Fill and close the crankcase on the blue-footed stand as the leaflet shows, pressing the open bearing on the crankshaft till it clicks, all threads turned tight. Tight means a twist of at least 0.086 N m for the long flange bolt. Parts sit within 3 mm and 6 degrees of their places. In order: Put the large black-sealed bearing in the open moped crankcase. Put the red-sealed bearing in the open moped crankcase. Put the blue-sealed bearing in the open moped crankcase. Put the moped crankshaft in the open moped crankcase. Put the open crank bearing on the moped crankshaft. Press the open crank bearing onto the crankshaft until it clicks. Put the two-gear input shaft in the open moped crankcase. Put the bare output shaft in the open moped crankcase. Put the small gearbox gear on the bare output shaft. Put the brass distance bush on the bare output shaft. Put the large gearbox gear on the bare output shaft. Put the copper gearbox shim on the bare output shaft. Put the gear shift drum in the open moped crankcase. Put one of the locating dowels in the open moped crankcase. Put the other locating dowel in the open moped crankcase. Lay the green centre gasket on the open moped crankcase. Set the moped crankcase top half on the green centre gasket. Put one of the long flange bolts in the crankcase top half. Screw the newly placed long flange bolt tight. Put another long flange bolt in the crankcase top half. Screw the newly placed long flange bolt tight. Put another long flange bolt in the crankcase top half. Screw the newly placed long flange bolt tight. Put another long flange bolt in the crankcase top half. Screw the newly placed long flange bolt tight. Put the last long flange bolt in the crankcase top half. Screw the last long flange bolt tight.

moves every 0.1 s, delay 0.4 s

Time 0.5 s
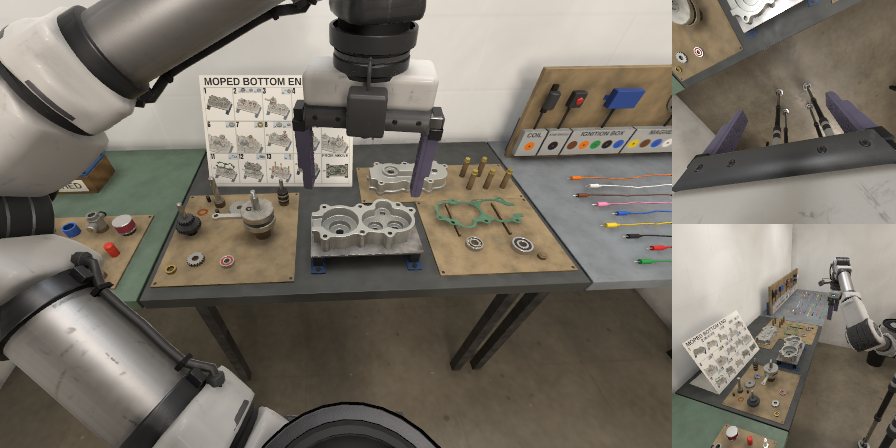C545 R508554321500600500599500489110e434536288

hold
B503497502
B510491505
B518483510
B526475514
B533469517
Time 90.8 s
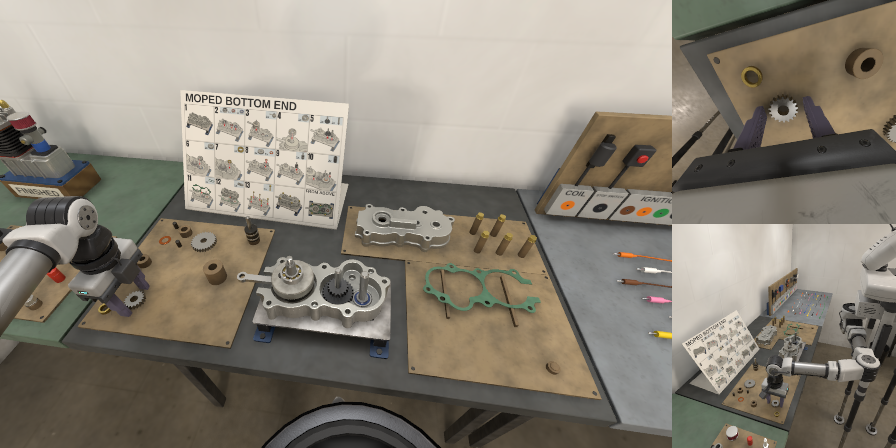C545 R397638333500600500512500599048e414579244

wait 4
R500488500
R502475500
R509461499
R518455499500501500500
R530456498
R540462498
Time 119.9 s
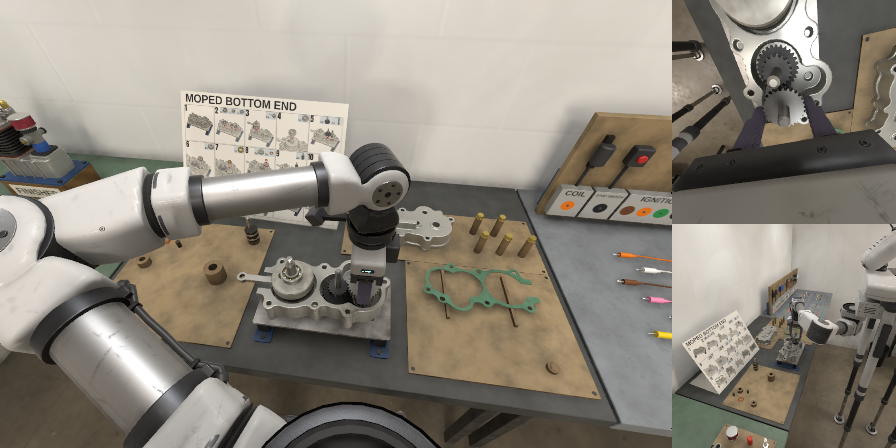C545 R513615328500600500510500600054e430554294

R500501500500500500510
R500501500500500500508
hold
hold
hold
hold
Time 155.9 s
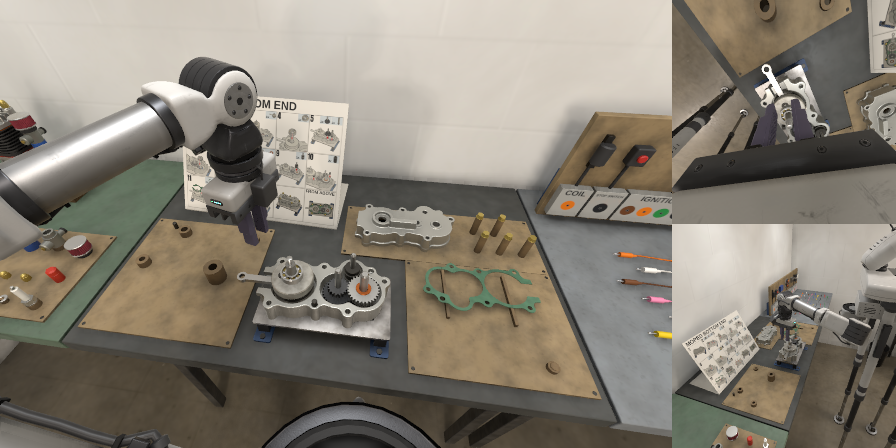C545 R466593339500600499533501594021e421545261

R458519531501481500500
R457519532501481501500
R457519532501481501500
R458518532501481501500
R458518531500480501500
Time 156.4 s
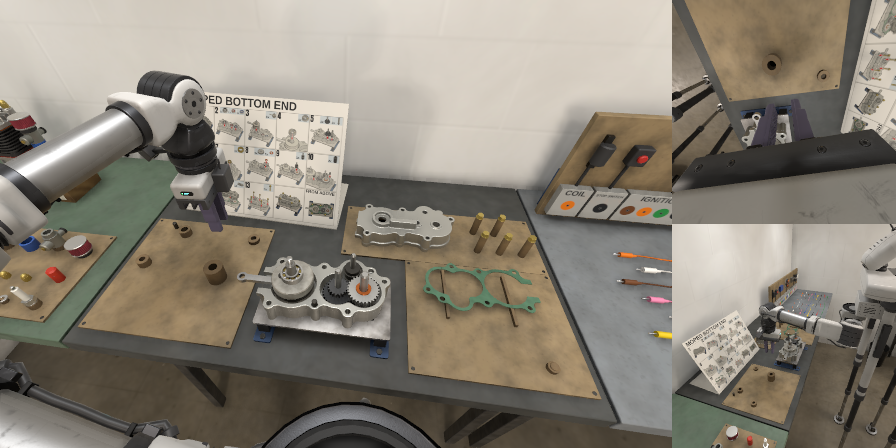C545 R443602354501600499499501600021e421549267

R458518531500481501500
R458519532501481501500
R458520532501481501500
R460521531501481501500
R469524524500484501500
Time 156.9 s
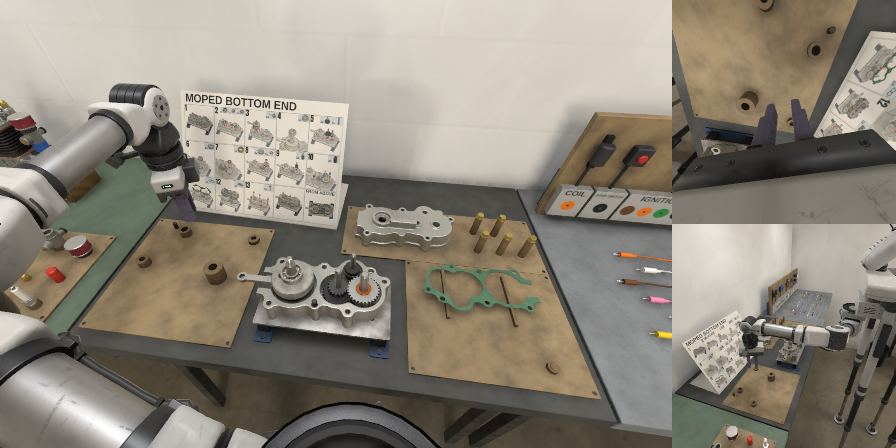C545 R421611369501600499466501594021e422555280

R480525516500487501500
R490520508501493501500
R497512504501497501500
R500506501
hold
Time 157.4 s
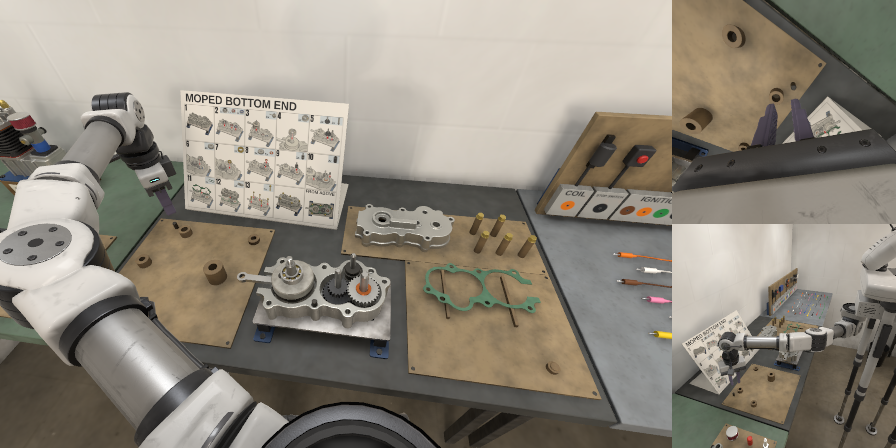C545 R401621383501600499437501578021e430565298

hold
hold
hold
R500507500
R501514500
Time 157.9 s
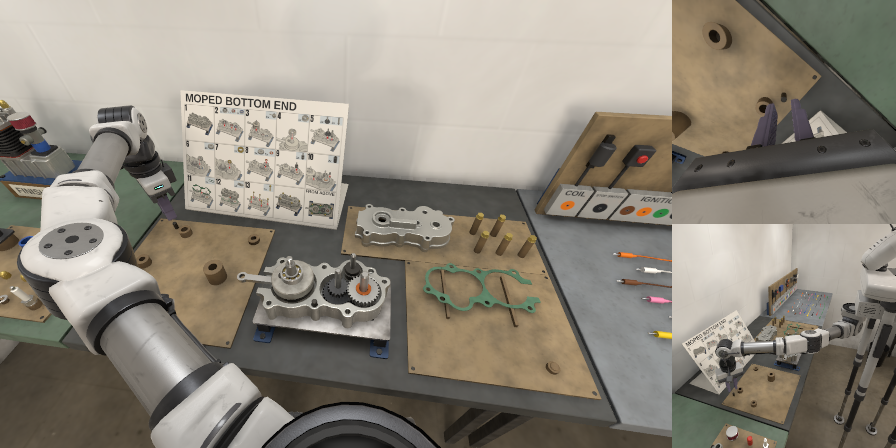C545 R398627385500600500432500573021e432569302

R501519500
R500517500
R500513500
R500508500
hold
hold
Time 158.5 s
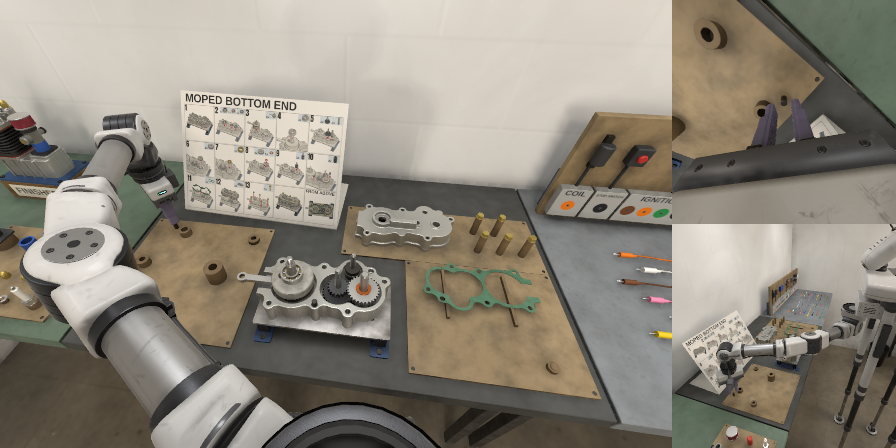C545 R399632385500600500432500573021e431571301

R500500501500500500479
hold
R501500500
hold
hold
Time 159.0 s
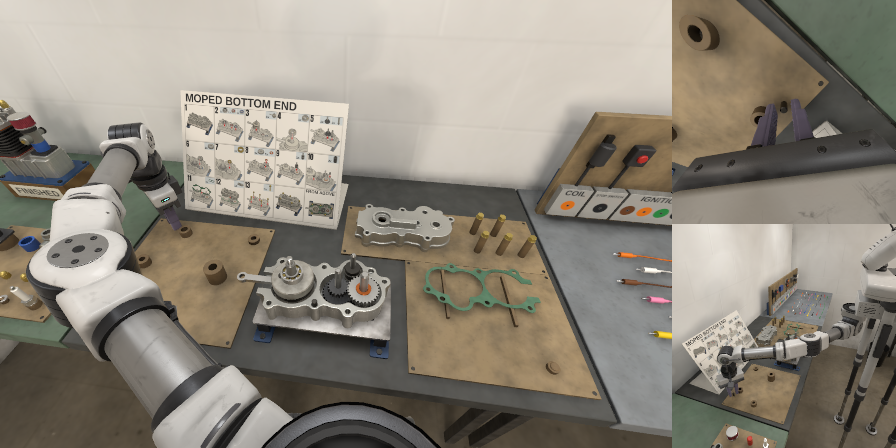C545 R399636385500600500432500573021e431573301

hold
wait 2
R500489500
R501478500
R507470497
R516471493500501500500
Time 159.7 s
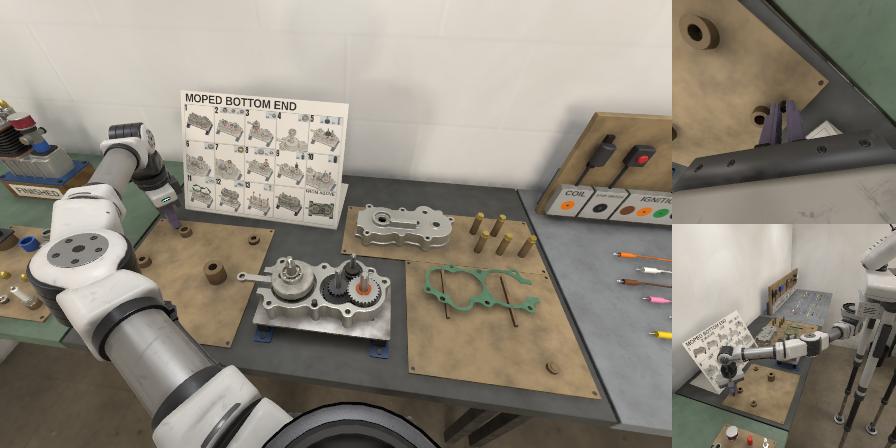C545 R399636385500600500432500573008e431573301

R529473487500502500500
R541478483
R548483480500502499500
R550487479499502499500
R551489478499502499500
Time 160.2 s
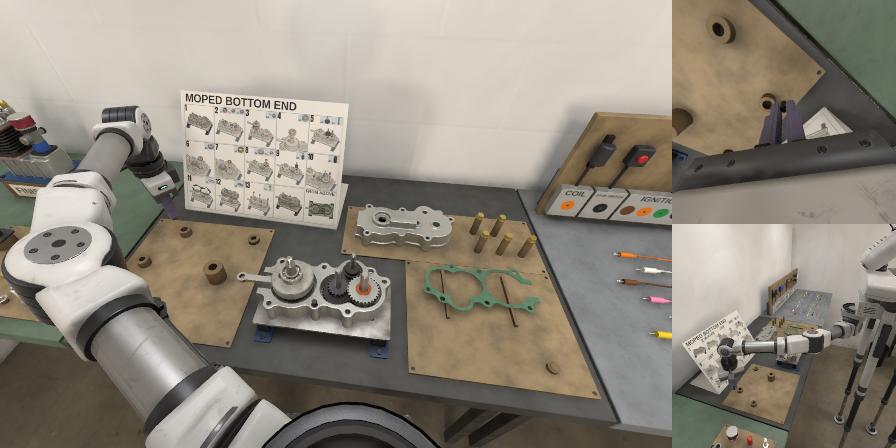C545 R402625384499600500432500574008e430567298

R552490478499502499500
R552489479500502499500
R552489479500502499500
R552489479500502499500
R552489479499502499500
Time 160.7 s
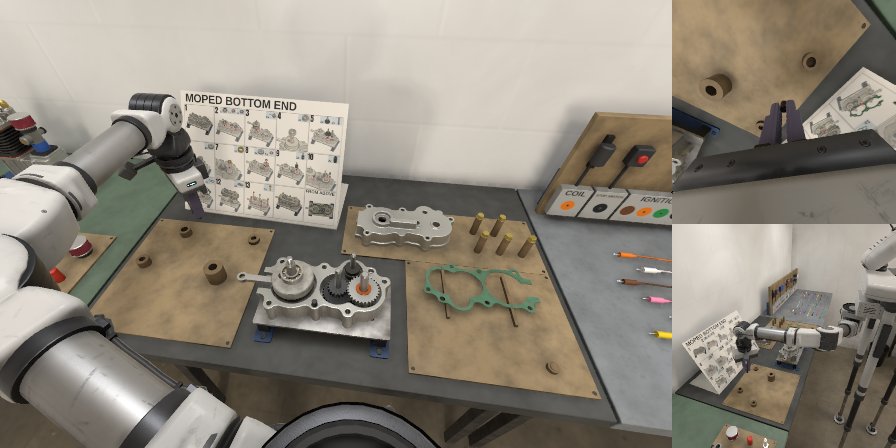C545 R425617375499600500435499576008e424557285

R552489479499502500500
R552490479500502500500e503493501
R551490479500502499500e501502504
R551489479500502499500e503500507
R551489480499502499500
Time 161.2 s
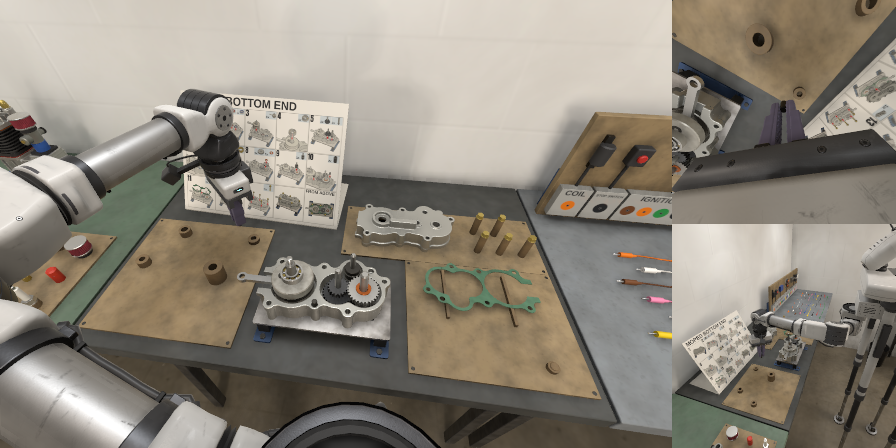C545 R452611365499600500438500578008e424550279

R551489479499502500500e507498515
R551489479500502500500e507505519
R551490479500502500500e510500520
R551489480500502500500e515492521
R550490480500502499500e517490522
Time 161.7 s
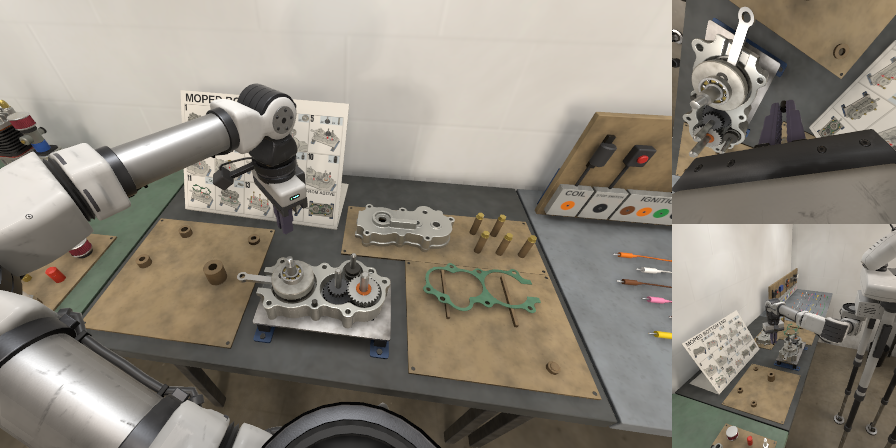C545 R478606354500600500441500581008e426547281

R546494481499502499500e515503526
R540500484e514509527
R527510489500501500500e510510520
R514518494500501500500
R505526497
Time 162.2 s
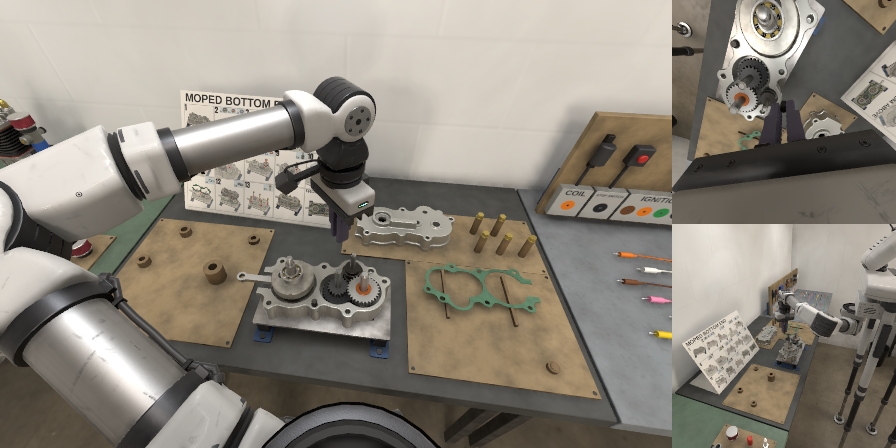C545 R505600344499600500444499583008e432545291

R502529499
R500524500
R500514500
R500506500
hold
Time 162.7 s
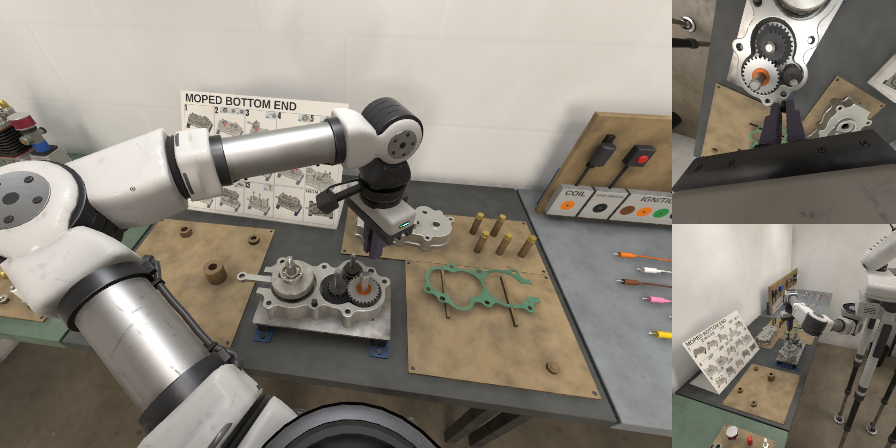C545 R517606339500600500445500584008e436550300

hold
hold
hold
R500502500
R501504500
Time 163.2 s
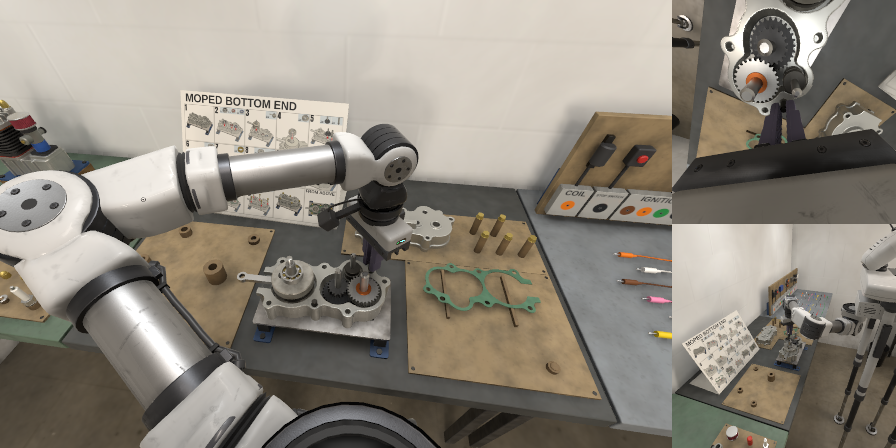C545 R517613339500600500445500584008e435553301

R502506500
R501507500
R500507500
R500506500
R500508500
R500509500
R500510500
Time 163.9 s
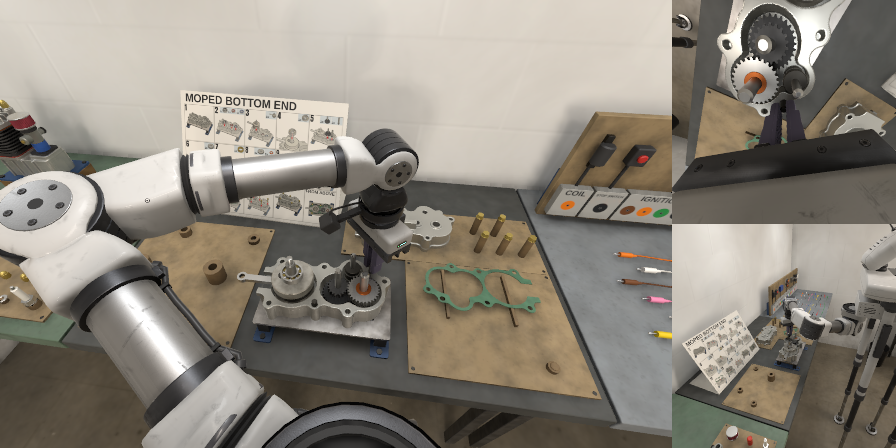C545 R518615339500600500445500584008e436553302

R500511500
hold
hold
hold
R500508500500501500510
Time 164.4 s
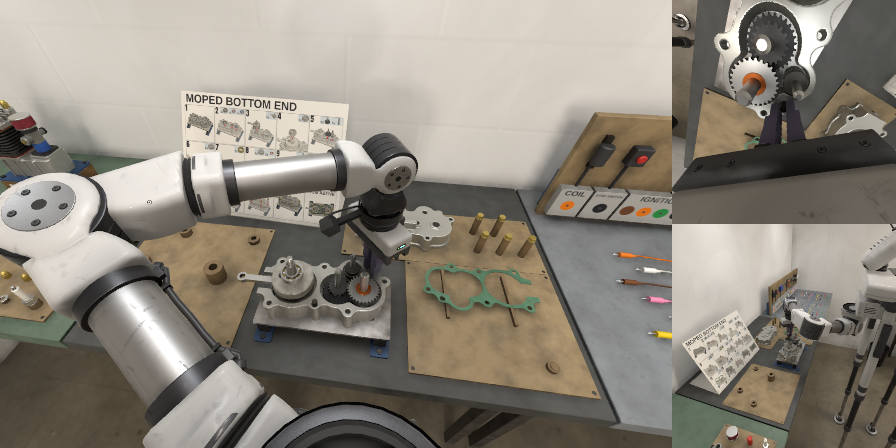C545 R518617339500600500445500584008e436554303

R500508500500501500508
R500508500499500500500
hold
R501504500
R501501500
R501496499
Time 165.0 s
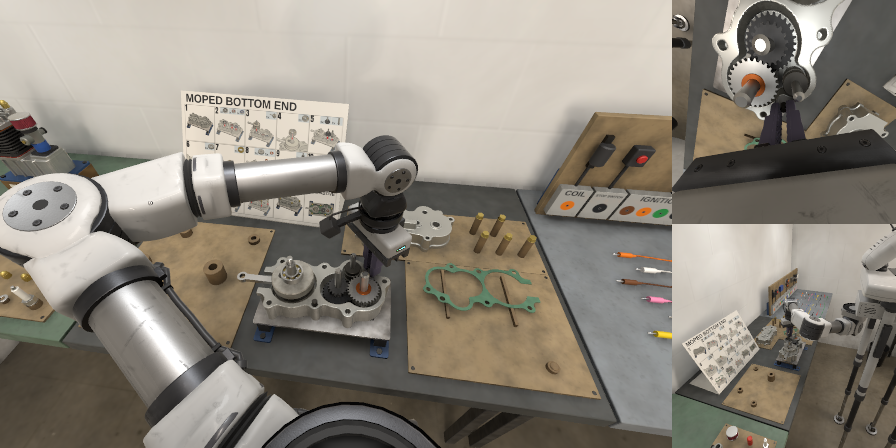C545 R518617339499600500446499584012e436554303

R501490499
R500486500
R499489501
R499493501
R500497500
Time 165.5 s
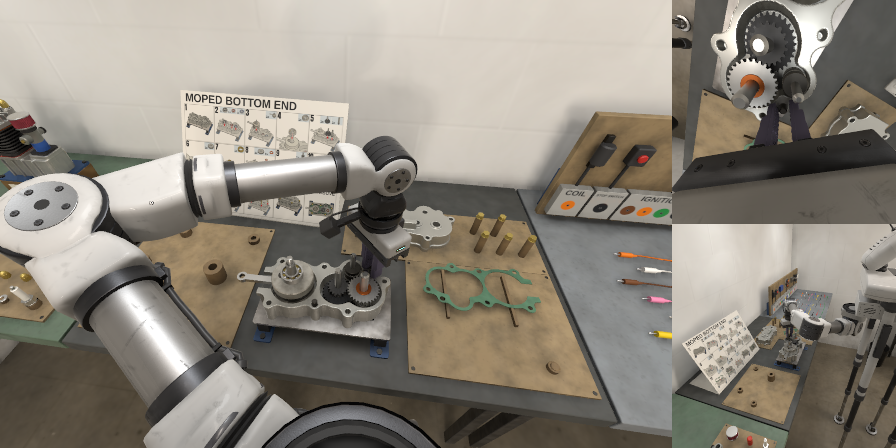C545 R518617339499600500445500584016e436554302

hold
hold
R500500500500500500484
hold
hold
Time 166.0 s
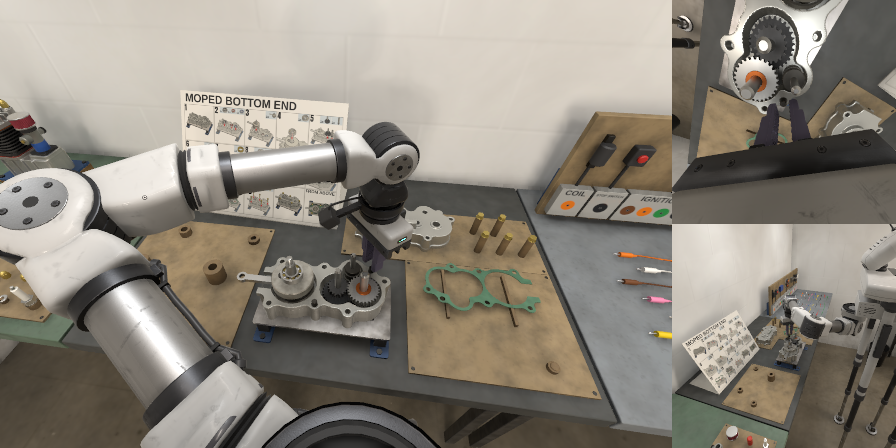C545 R518613339500600500445500584016e436552302

hold
hold
hold
R500502500
R500505500
R500507500
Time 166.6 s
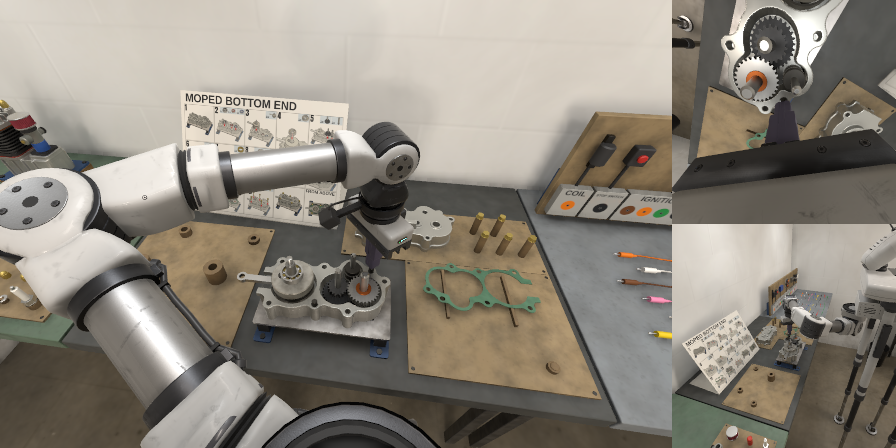C545 R518613339500600500445500584000e436552302

R500507499
R500507499
R500507500
R499510500
R499513500
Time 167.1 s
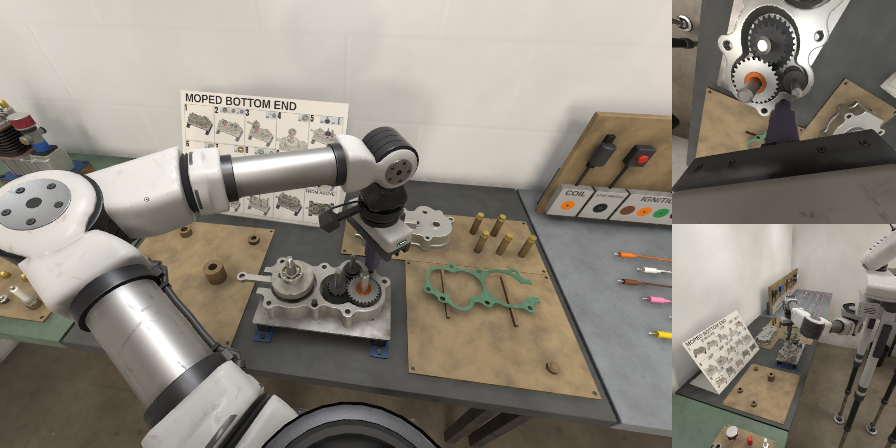C545 R518615339499600500445500584000e436553302

R500515500
R500516500
R500517500
hold
hold
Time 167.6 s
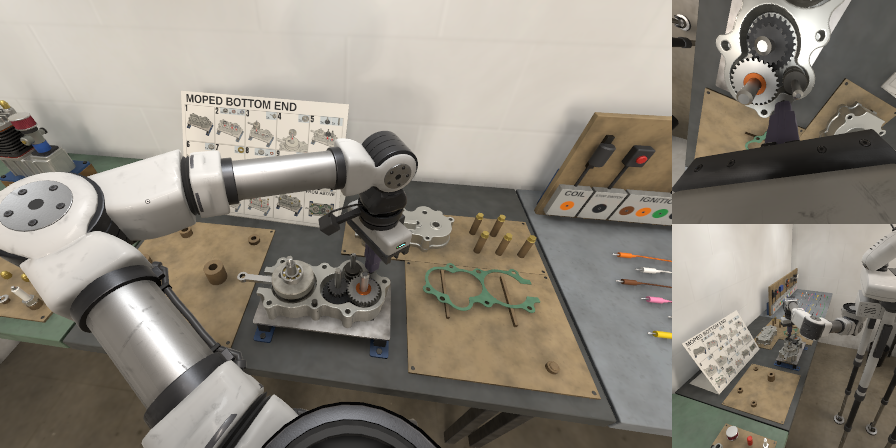C545 R518616339500600500445499584000e436554303

R500505500
R500491500
R500472500
R500457500500500500540
R503460500500502500540
R508473501500505500540
R520488502500508500540
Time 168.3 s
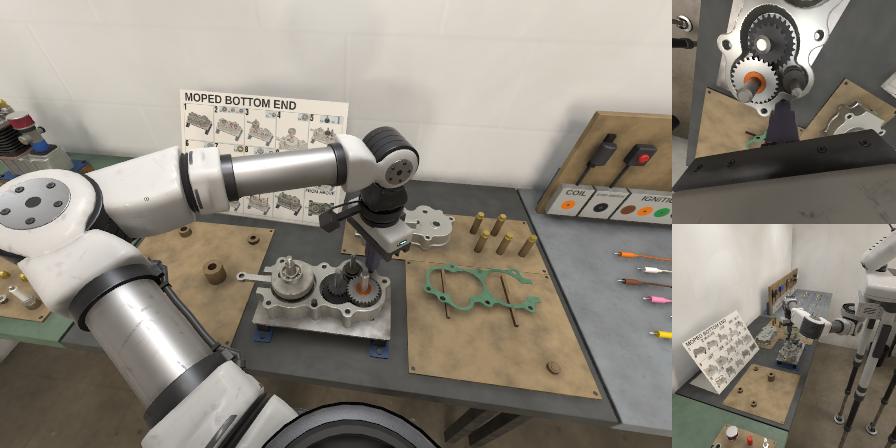C545 R518613339499600499445500584000e436552301

R532499502500510500540
R544509502500513500540
R552516503500516500540
R555520503500518499540
R556520504500518499540
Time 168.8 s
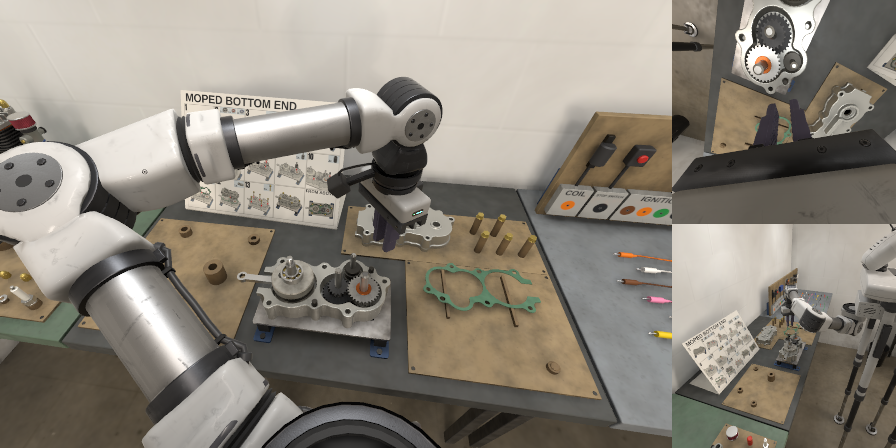C545 R523599339500600500452500588025e440546303

R555519504500517500535
R556519503500517500500
R555520503501517499500
R553522503501517499500
R542524502500515499500
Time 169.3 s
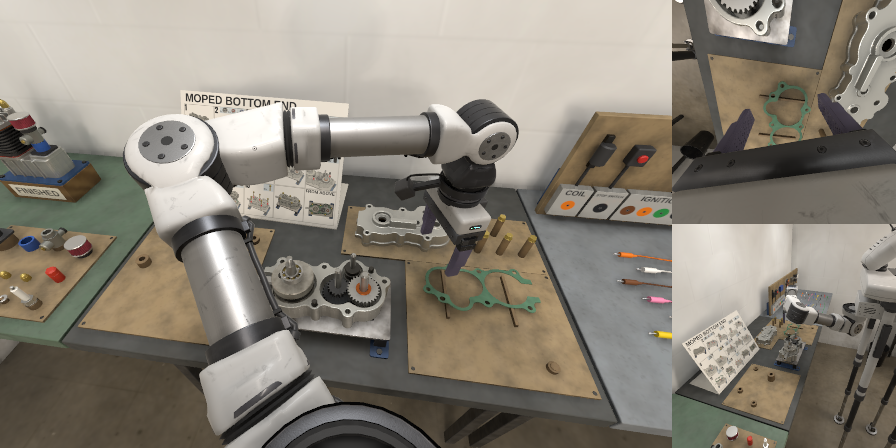C545 R550607341500600499480500598097e460548321

R530526502500512499500
R515521502501507499500
R505514500501503500500
R500506500500501500500
hold
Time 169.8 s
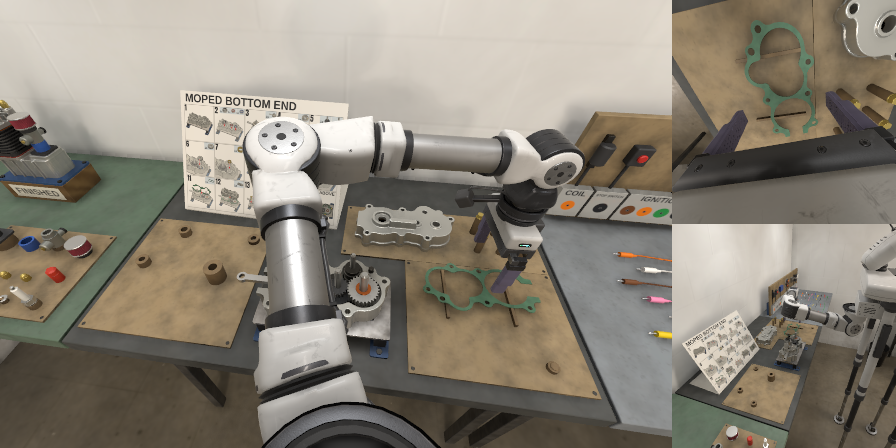C545 R575618343499600499508501600110e485555333

hold
hold
hold
R502511500497500502500
R503521501495500504500
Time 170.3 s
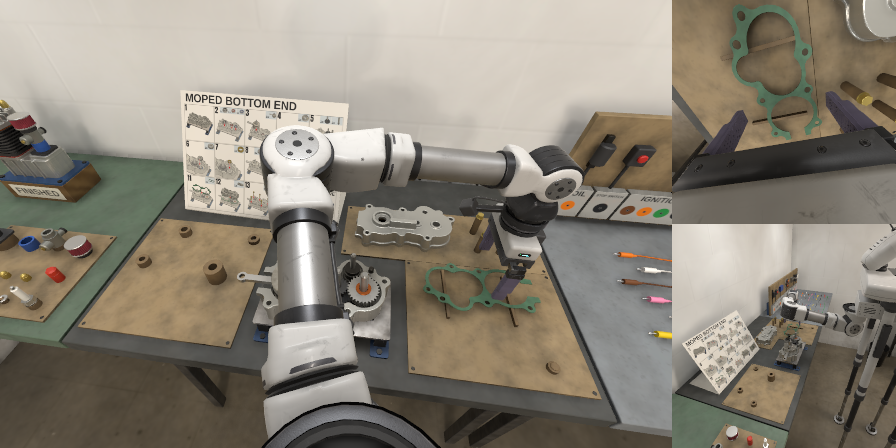C545 R578623343500600500513500599110e489558335

R503529500495500504500
R501529499497500502500
R500522499
R500513500
R500506500
hold
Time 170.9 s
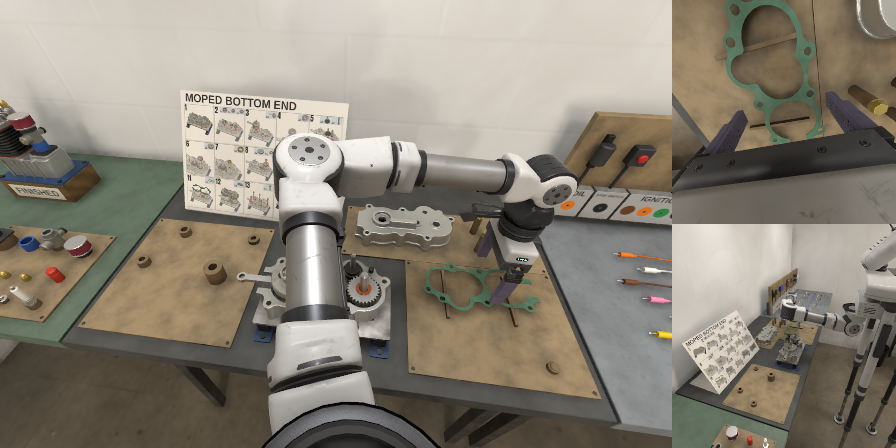C545 R579630343496600495513506599110e492562336

hold
R500499500500500500497
hold
R500500500
hold
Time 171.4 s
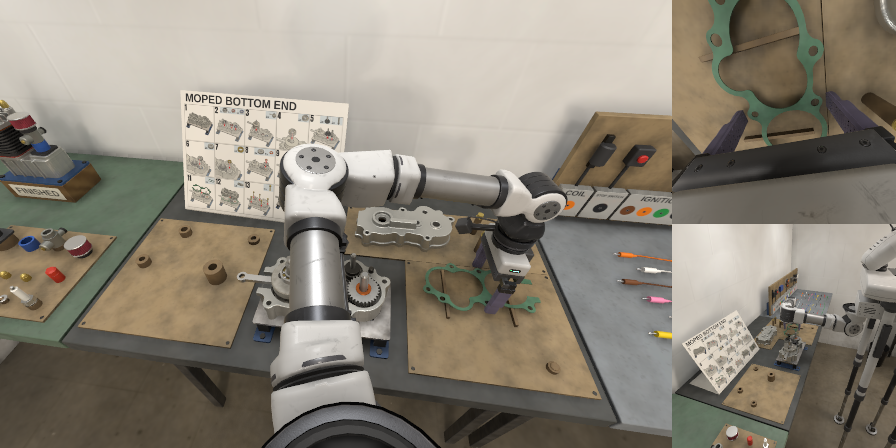C545 R579637343495600493513507599110e493566337

hold
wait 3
R500500500500500500497
hold
R500500500500500500497
hold
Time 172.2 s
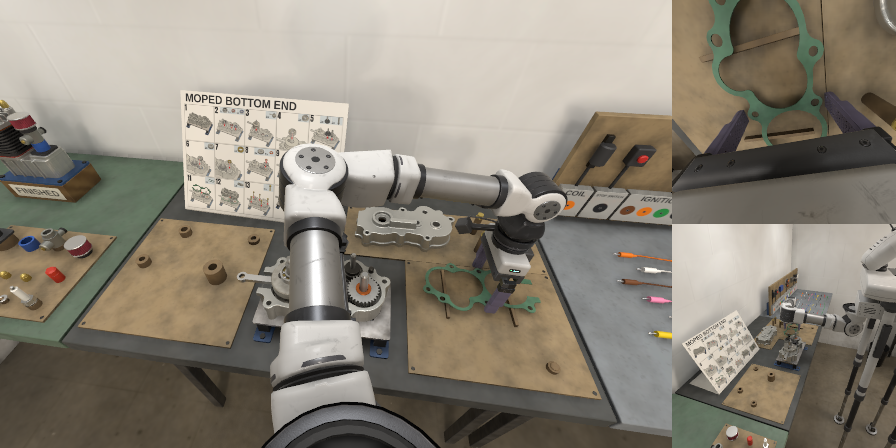C545 R579637343495600493513507599107e493566337

R500500500500500500497
hold
R500500500500500500497
R500500500500500500497
R500500500500500500497
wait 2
R500488500
R500475500
R500461500
R500455500500499500500
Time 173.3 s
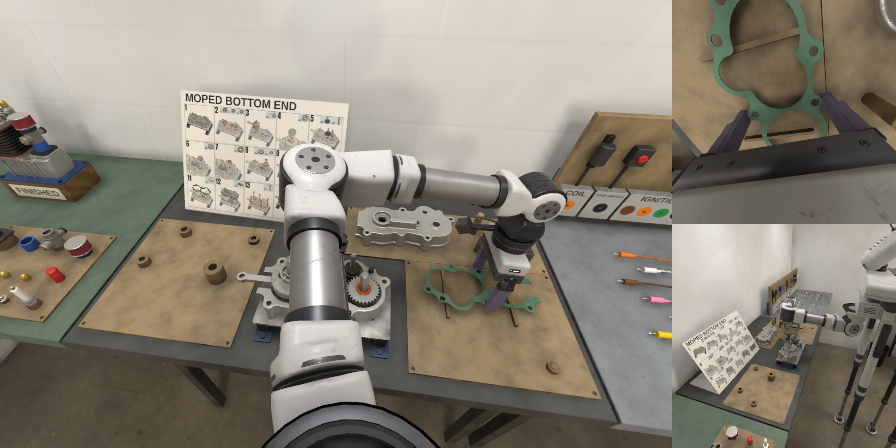C545 R579637343495600493513507599101e493566337

R499456501500493501500
R496462500501485501500
R491469499501478501500
R484474498502474501500
R477478497502470502500
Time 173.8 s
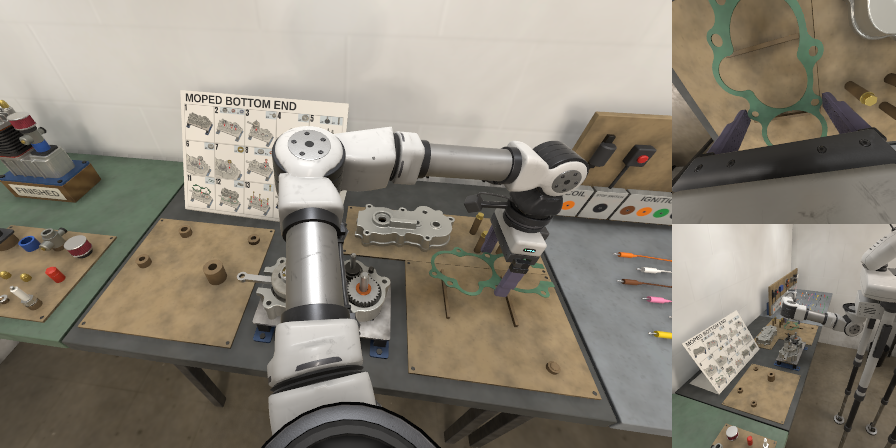C545 R579621343496600494511507599101e492559336

R472481496502468502500e473485489
R468484496502466502500e468498491
R465487496502466501500e466499489
R464490496501465501500e465494485
R464491495501465502500e465500486
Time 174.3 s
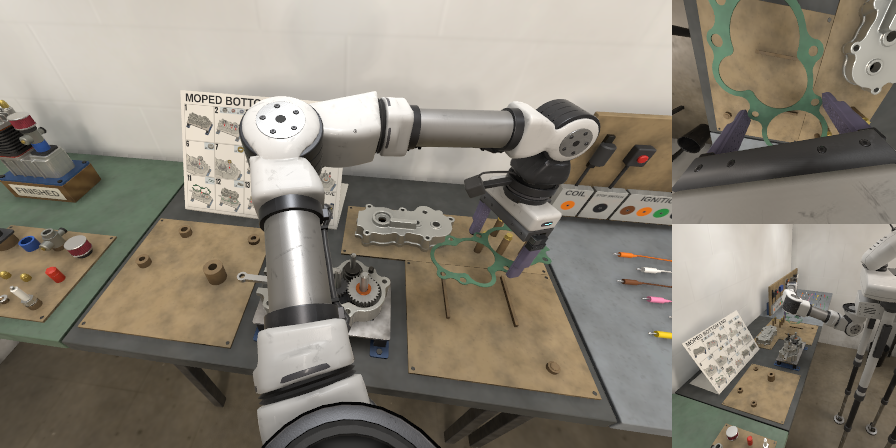C545 R571606342496600495468504595101e486548331

R464493495502465502500e466502485
R463494496502466502500e466495480
R463493495501466501500e466491476
R464493495501465501500e467503480
R464493495501465501500e468505479
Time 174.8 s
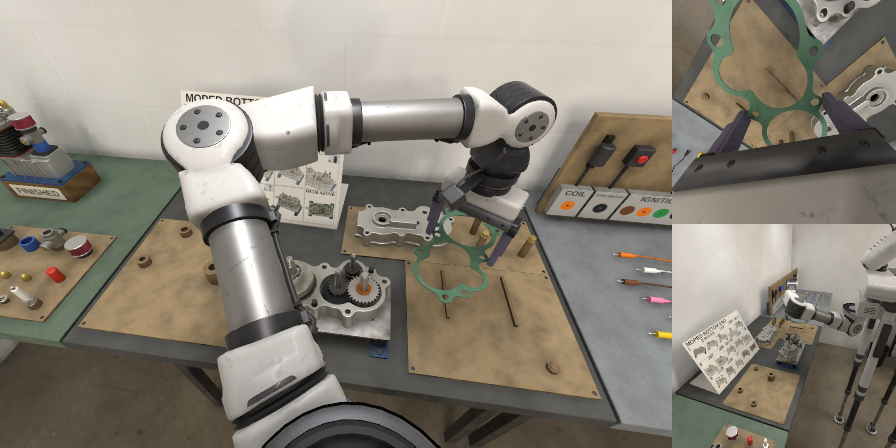C545 R553600339497600495419500559101e468546325

R464494496501466501500e469497473
R463493495502466501500e471488467
R463493495502465501500e472491467
R463493495501465501500e472504472
R464494496500465501500e474507473
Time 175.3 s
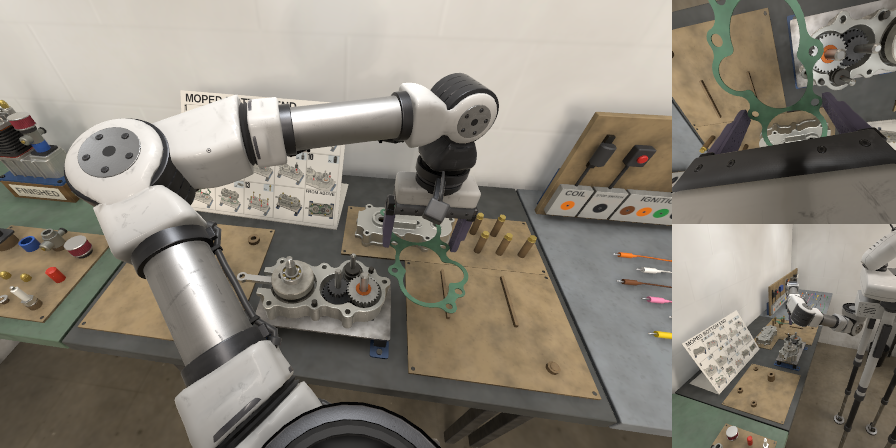C545 R534597337498600497400498501101e451546314

R463494496501466501500
R463493495501466501500
R463493494501466500500
R465495496501466500500
R468499496500469500500e486501469
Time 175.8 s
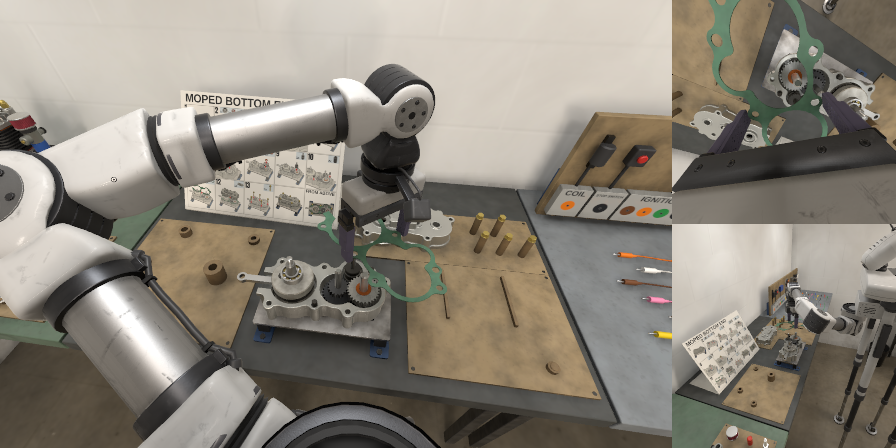C545 R515593334499600498419498442101e436545298

R473503497500474500500e486515481
R482509498500479500500e488516488
R490514499500484500500e494507492
R496522499500491501500e496506497
R498530499
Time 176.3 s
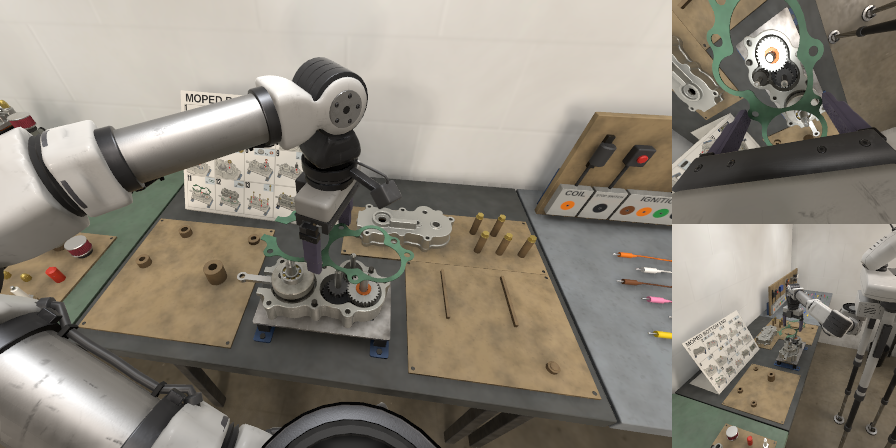C545 R497591331500600499464499407101e427541278

R500535500500499500500
R500533500
R501523500
R501513500
R500506500
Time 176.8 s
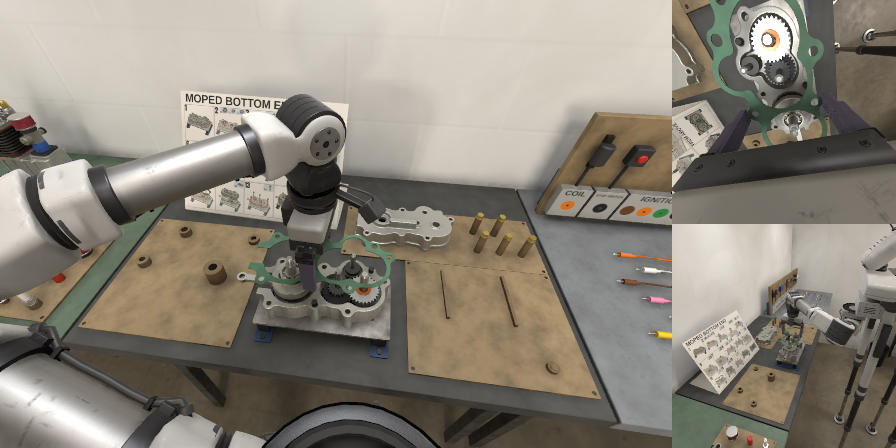C545 R493602331500600499483499401101e423548275

hold
hold
hold
hold
R500505500
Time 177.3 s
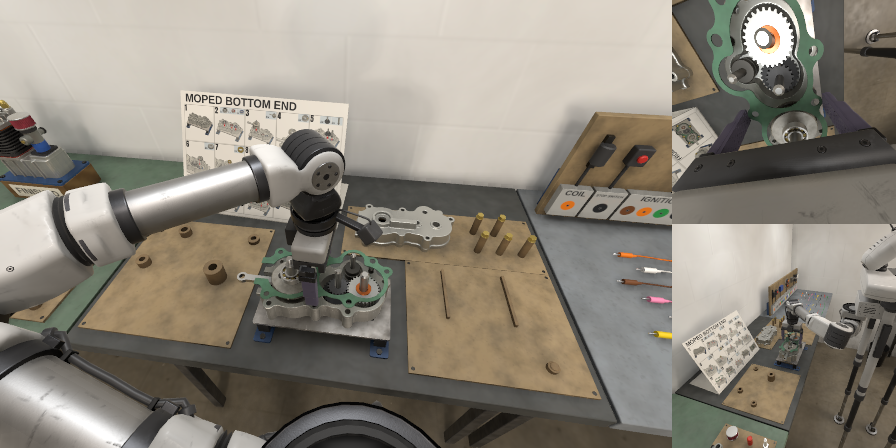C545 R493611331500600499484499401101e422552276

R500510500501501500500
R500511500
R499509500
R500507500
R500506499
R500505500
R500504500
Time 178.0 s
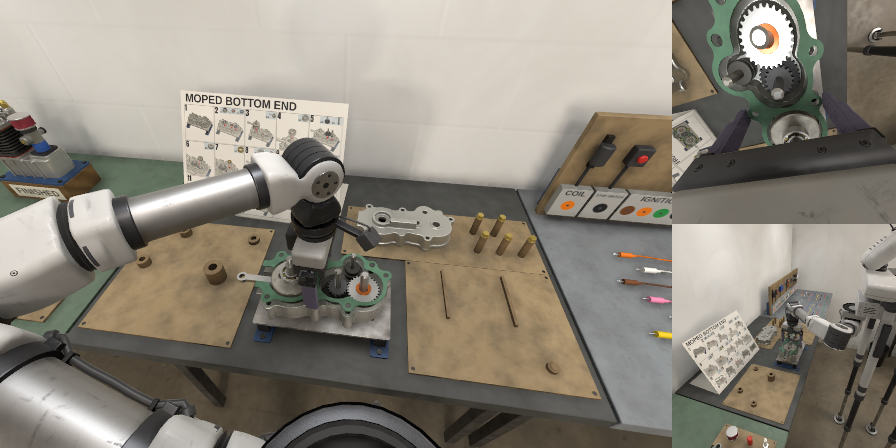C545 R493614331500600500483500402101e422553276

R500503500
R500503500
R500502500
hold
hold
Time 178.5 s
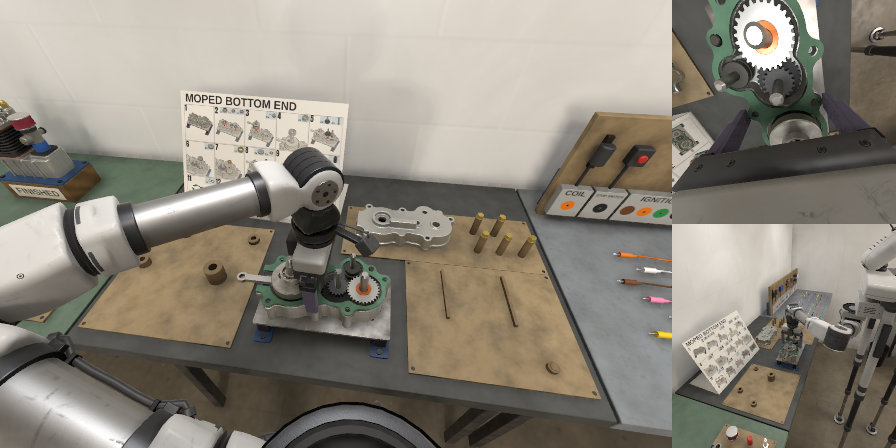C545 R493617331500600500483500401101e421554276

R500501500499500500509
hold
hold
hold
R500500500500500500500
hold
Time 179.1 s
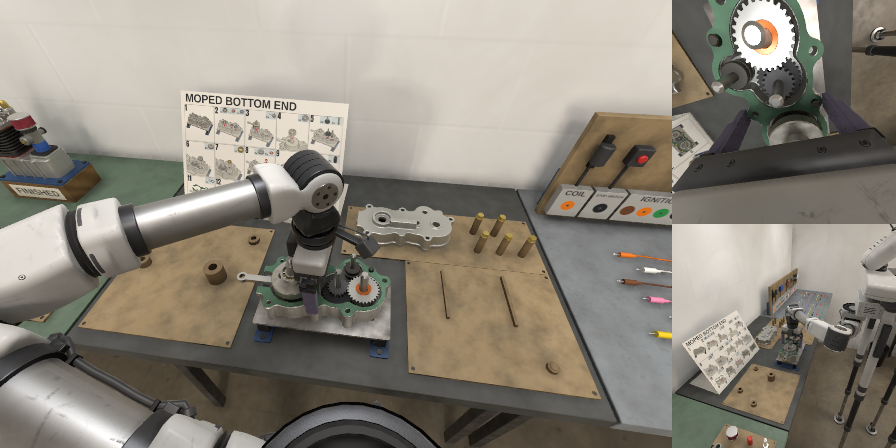C545 R493618331500600500483500401101e421554276

hold
hold
R500489500
R500476500
R500463501e503486496
R499456501500500500460e504485496
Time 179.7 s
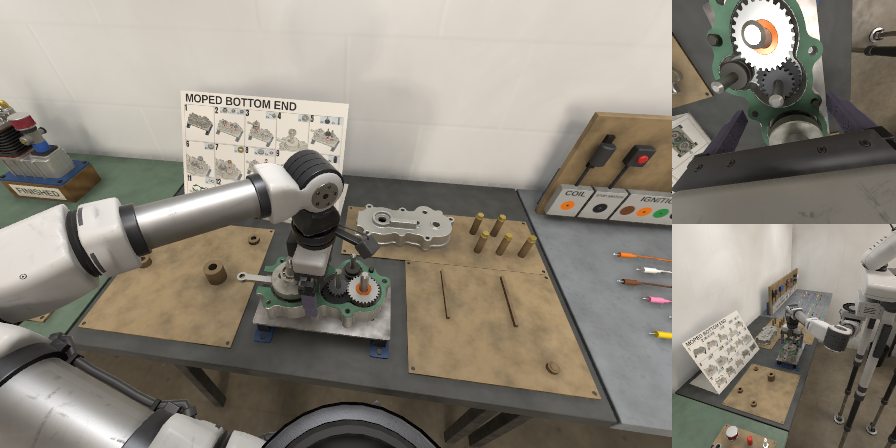C545 R493618331500600500483500401110e421554276

R500458501500502500460e504486497
R501465501500505500460
R503476503500511500500
R506486506500517500460
R511494511500523500460
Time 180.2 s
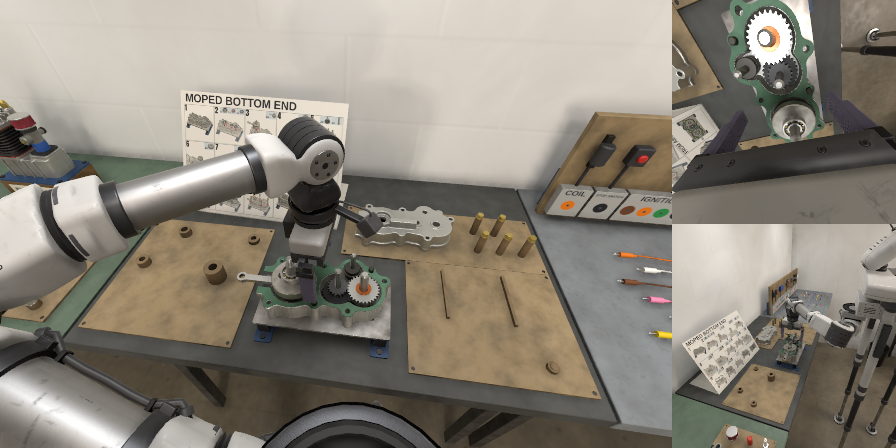C545 R493604331500600500483500402110e422549275

R516498516500527500460
R521503521500534500467
R524507524500541500500
R526510526500544500500
R526510526500545500500e519520540
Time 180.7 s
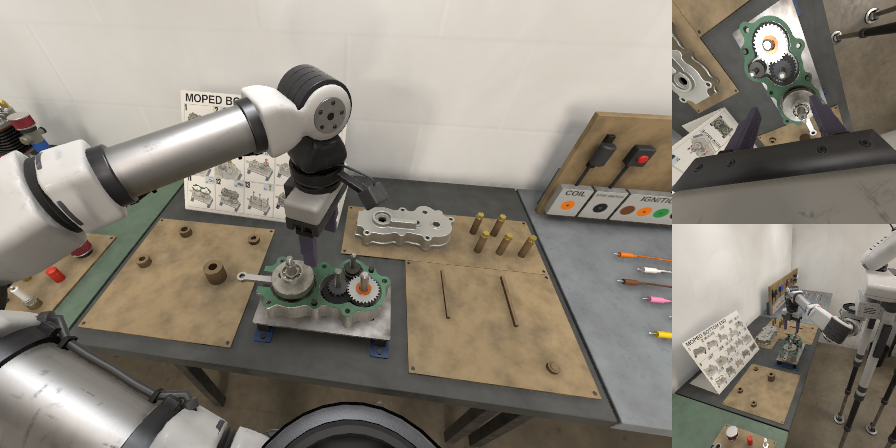C545 R496593334500600500460500408061e425547279

R526510526500545500500e521513535
R526510525500545500500e522501528
R526510525501545499500e523501526
R526509526501545499500e523509527
R526510526501545499500
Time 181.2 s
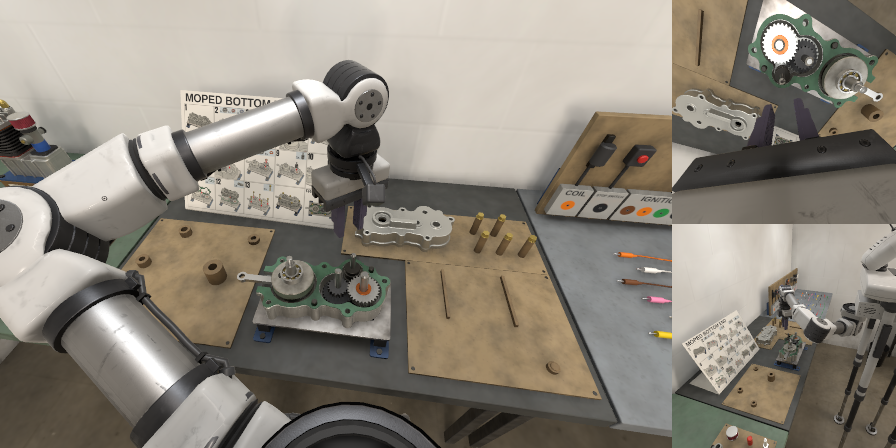C545 R507596346500600500410500456028e433554298

R526510526500545500500
R526510526500545500500
R525510526500545500500
R525510525501545499500
R526510525501544499500
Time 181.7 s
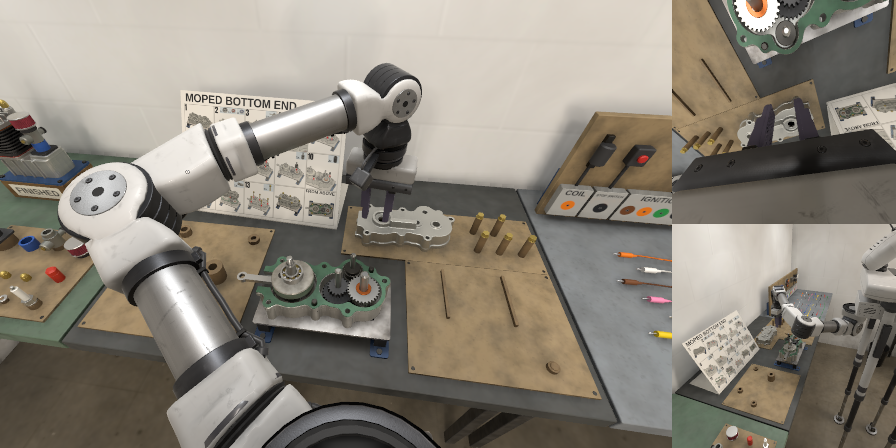C545 R521601359500600500406500534028e445558313

R524513524501543500500
R521515521500540500500
R515517515500534500500
R509516509500527499500
R503514504501516500500
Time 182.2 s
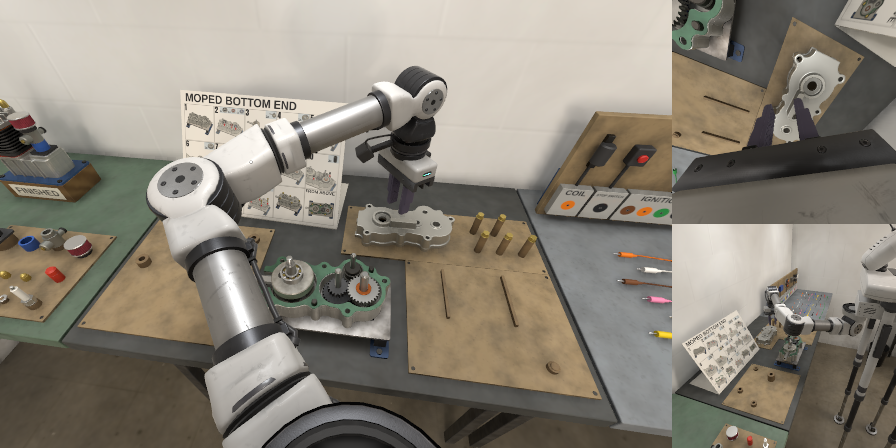C545 R534606372500600500458500591028e459564325

R501510501501507500500
hold
R500501499
hold
hold
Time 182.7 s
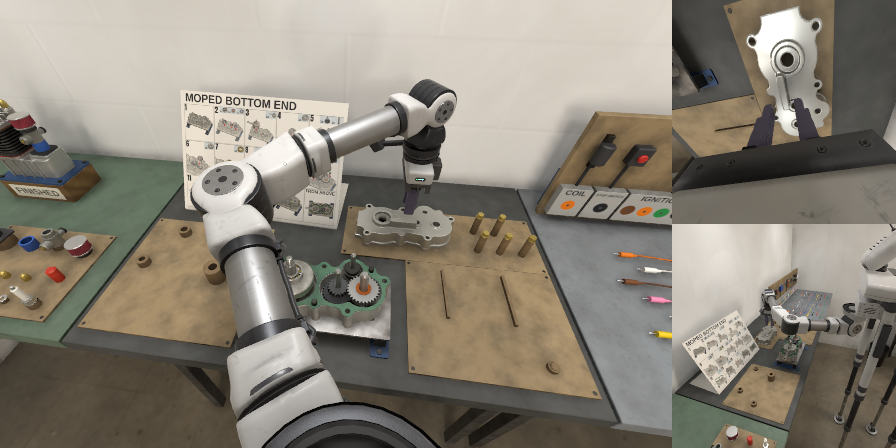C545 R541614379500600500510500599028e467569330

hold
R501510499
R502520498
R501526498
R500526500
